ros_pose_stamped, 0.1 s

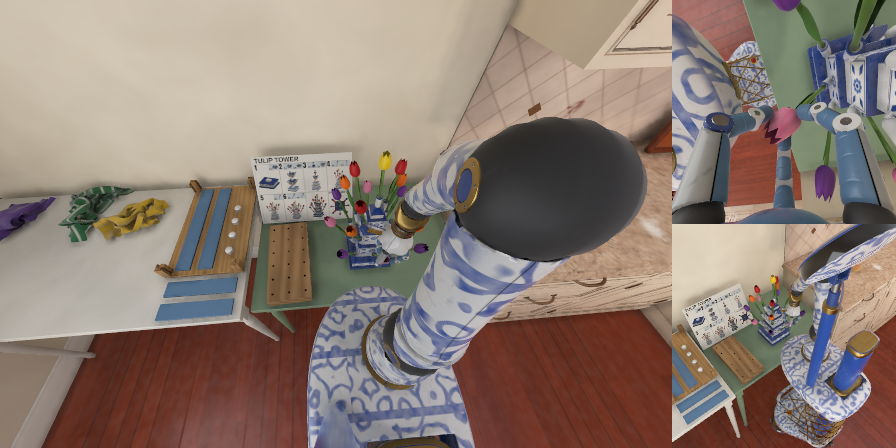R 301 -21 247, -3 14 -99, 70 -71 -12, 31, tips 0 -23 146, 21 13 146, -20 12 146. Base. Camera 11 146 866, 57 -4 -82, -7 -100 0
pose: {position: {x: 0.3013, y: -0.0209, z: 0.2468}, orientation: {x: -0.924, y: -0.376, z: -0.011, w: 0.070}}
gripper: {position: 0.0311}
thumb: {thumb_x: 0.0000, thumb_y: -0.0225, thumb_z: 0.1458}
index: {index_x: 0.0213, index_y: 0.0130, index_z: 0.1464}
middle: {middle_x: -0.0200, middle_y: 0.0120, middle_z: 0.1463}
base: {forward: 0.0000, left: 0.0000, turn_left: 0.000}

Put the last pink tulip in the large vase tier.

pose: {position: {x: 0.3066, y: -0.0212, z: 0.2331}, orientation: {x: -0.924, y: -0.377, z: -0.020, w: 0.066}}
gripper: {position: 0.0157}
thumb: {thumb_x: 0.0000, thumb_y: -0.0170, thumb_z: 0.1437}
index: {index_x: 0.0083, index_y: 0.0069, index_z: 0.1409}
middle: {middle_x: -0.0084, middle_y: 0.0090, middle_z: 0.1423}
base: {forward: -0.0001, left: 0.0000, turn_left: 0.000}
